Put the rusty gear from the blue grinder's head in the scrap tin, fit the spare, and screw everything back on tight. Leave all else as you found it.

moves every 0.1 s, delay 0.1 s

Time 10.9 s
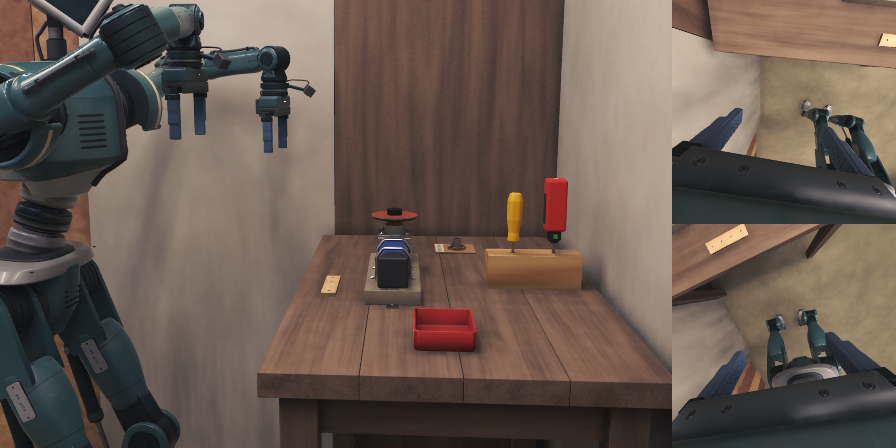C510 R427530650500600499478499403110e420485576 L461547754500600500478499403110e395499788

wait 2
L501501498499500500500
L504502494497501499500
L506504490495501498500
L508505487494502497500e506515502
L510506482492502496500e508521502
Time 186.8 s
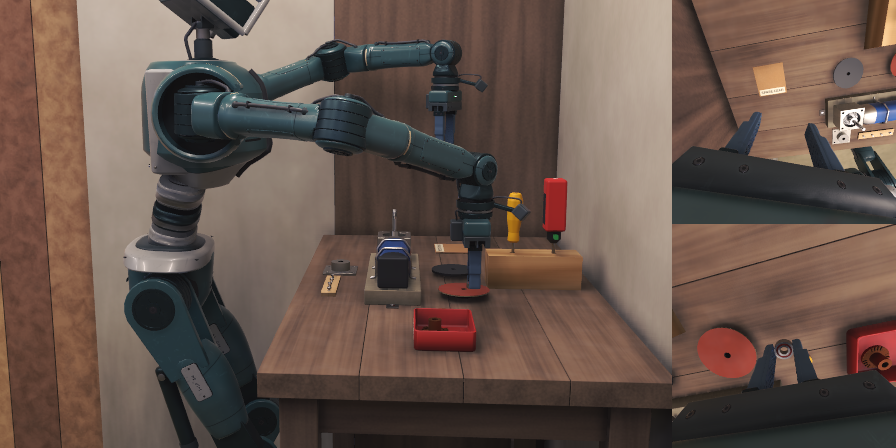C510 R562595623500600500492500400024e501519584 L565544748500600500455500411062e496493781

R488459530
R486464537
R484470541
R483475545e508485517
R482481547e509487520
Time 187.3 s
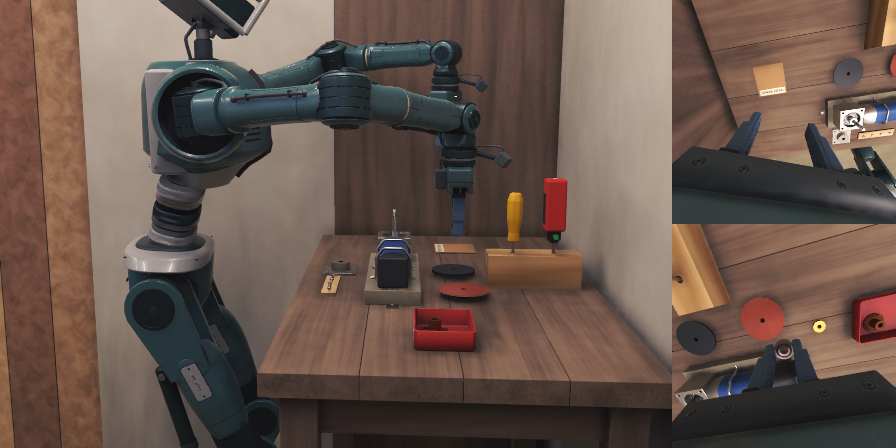C510 R556575639500600500492500400024e502509587 L565544748500600500455500411062e496493781

R481485548e510489523
R481488549501500501500e511491526
R480491550e511493529
R480494550e511494532
R480496550
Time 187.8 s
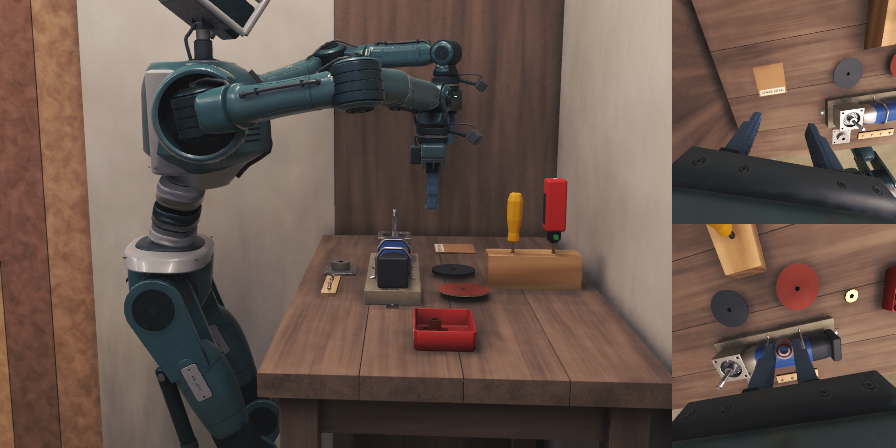C510 R546567664500600500492500400024e508504600 L565544748500600500455500411062e496493781

R481497550
R481500550
R481503550
R482507547
R487513535
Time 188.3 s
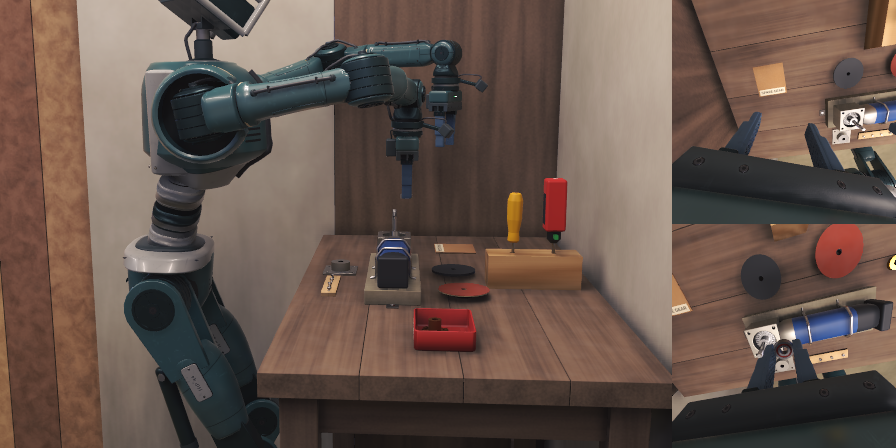C510 R535566691500600500492500400024e512503620 L565544748500600500455500411062e496493781

R492517521
R496512509
hold
R500500500
hold
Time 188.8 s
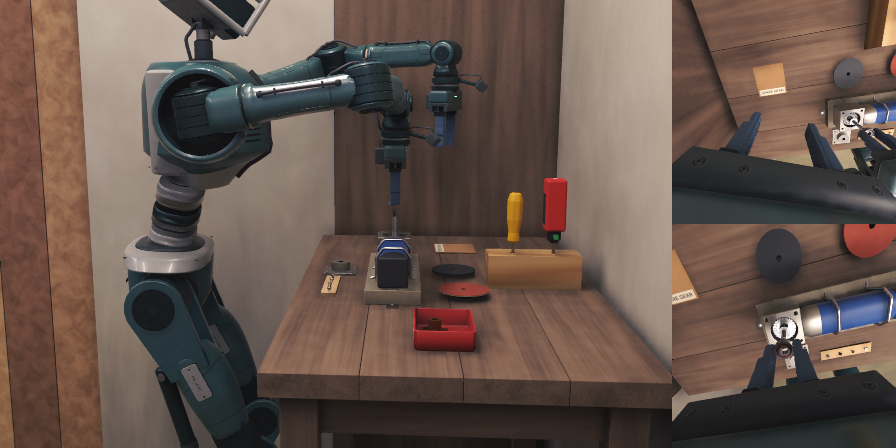C510 R531571701500600500492500400024e513506629 L565544748500600500455500411062e496493781

hold
R500504500
R499507500
R499508500
R500506500500499500500
R501506500
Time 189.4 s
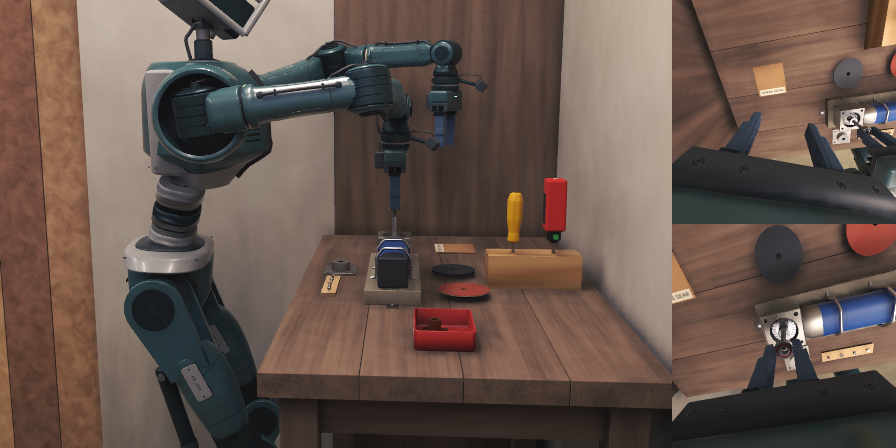C510 R531574701500600500492500400024e513507629 L565544748500600500455500411062e496493781

R501505500
R500504500
hold
hold
hold
R500504500
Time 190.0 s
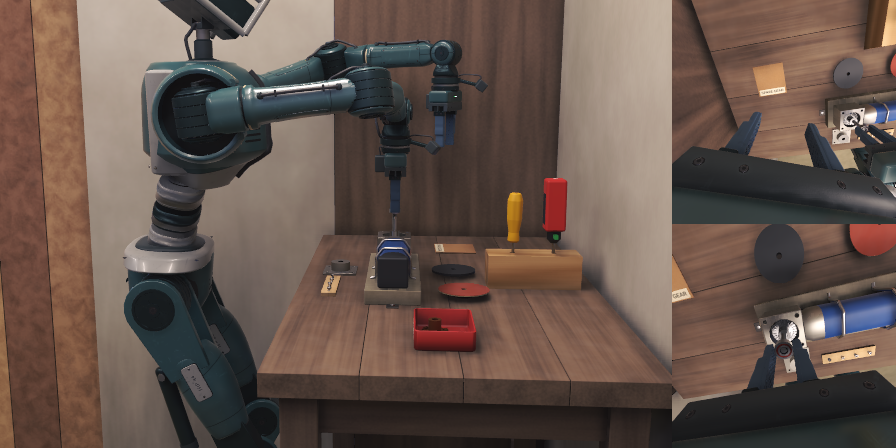C510 R531576701500600501493500400024e514508629 L565544748500600500455500411062e496493781

R500507500
R500509500
R500508500
R500506500
hold
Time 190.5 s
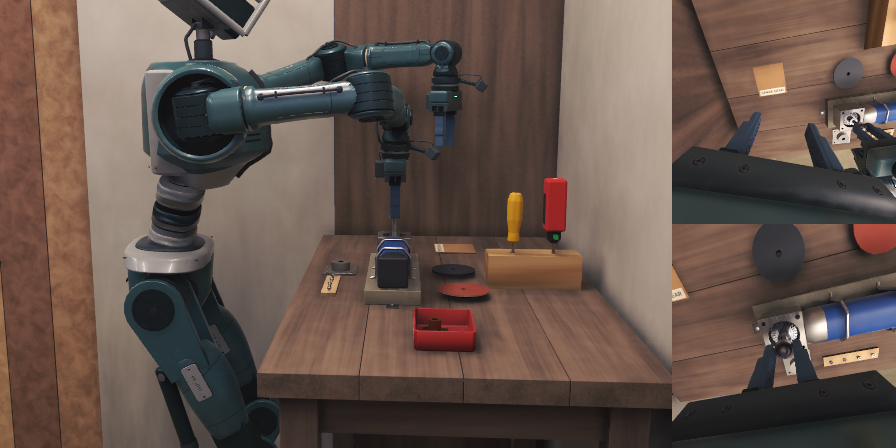C510 R531579701500600500493500400024e514510629 L565544748500600500455500411062e496493781

hold
hold
R500505500
R500510499
R500514499
R500515500
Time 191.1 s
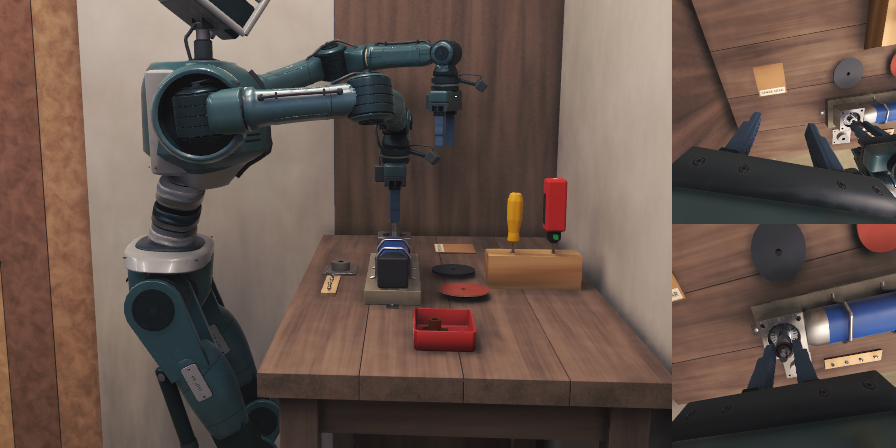C510 R531582701500600501493501400024e514511629 L565544748500600500455500411062e496493781

R500513500
R500515499
R500518499
R500518499
R500514499
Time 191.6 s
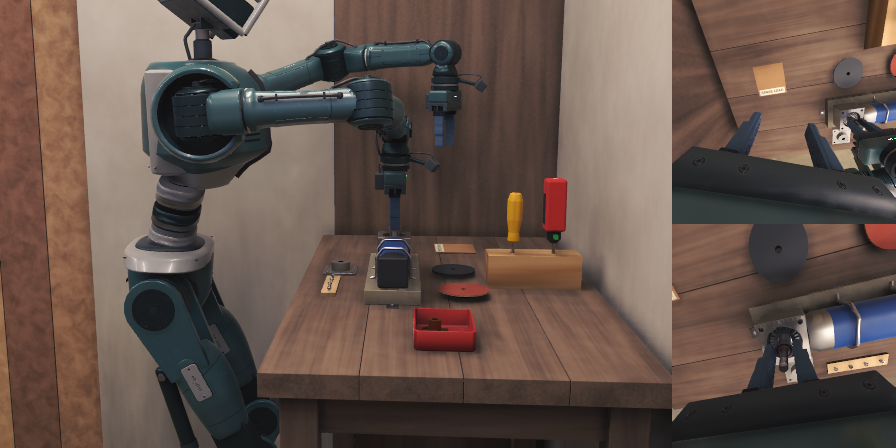C510 R531586701500600501493501400024e514513630 L564544748500600500455500411062e496493781

R500511499
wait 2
R500506499e500498502
R500501500499500501514e500497503
R500500500e500499502
hold
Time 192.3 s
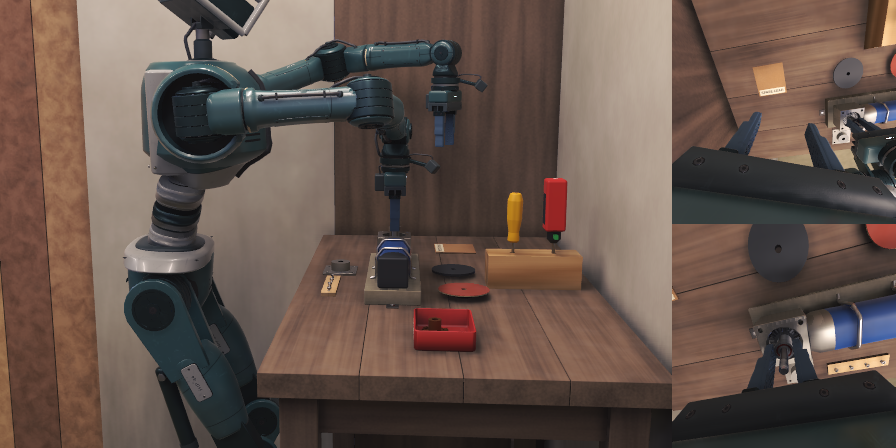C510 R531586701500600500493500400024e514513630 L565544748500600500455500411062e496493781

hold
hold
hold
R500498500
R500492499
